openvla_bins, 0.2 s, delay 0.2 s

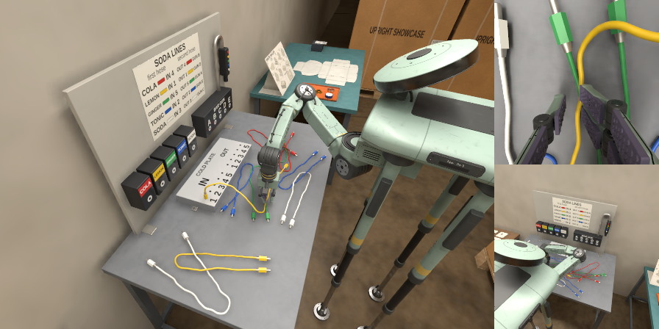R 88 146 1161, 2 72 69, -97 -15 18, 25. Base. Camera 915, -1 -75 -66

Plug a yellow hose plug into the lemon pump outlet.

134 106 142 132 128 128 117 128 128 128
